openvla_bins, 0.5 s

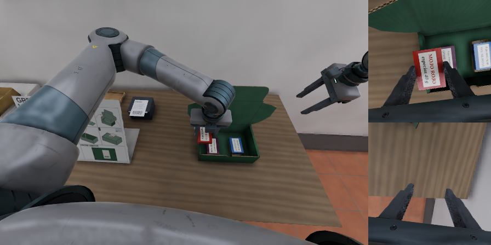R 512 -82 599, -6 36 93, 5 -93 36, 70. L 87 47 592, 0 43 90, 100 4 -2, 59. Base. Head 9 54. Camera 640, 0 -58 -81

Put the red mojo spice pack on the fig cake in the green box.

128 128 128 128 128 128 140 156 135 134 128 128 128 109 128 128 128 128 128
